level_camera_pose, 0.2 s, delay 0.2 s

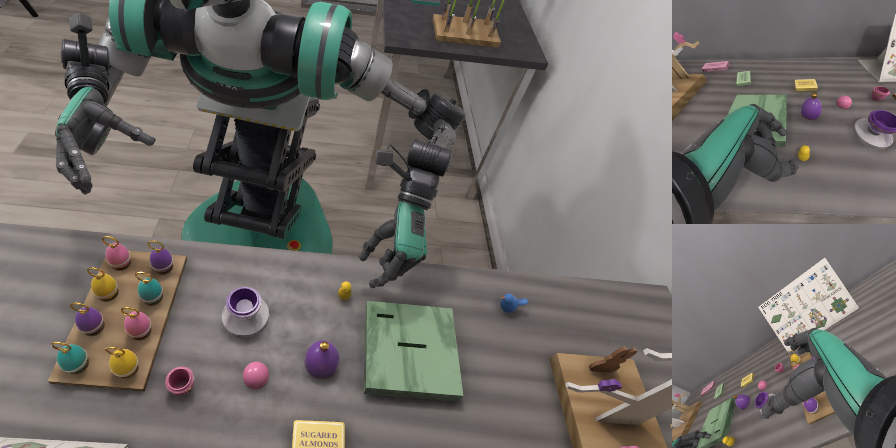R -297 500 516, 78 33 -53, -56 -2 -83, 96, tips 15 -12 123, 21 106 124, 4 106 125, -13 107 122, -28 104 102. L 121 666 445, -54 83 -15, -27 0 96, 27, tips 15 -18 124, 15 -76 125, 6 -44 75, -10 -40 66, -21 -39 59. Camera 750, 7 77 63, 100 -9 0
R426625379578533447444498417096t500500500i500500500m500500500r500500500l500500500 L530667361446583485473500596027t500500500i500500500m500500500r500500500l500500500

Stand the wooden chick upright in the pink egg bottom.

L524673359446583485473500596017t500494500i500508500
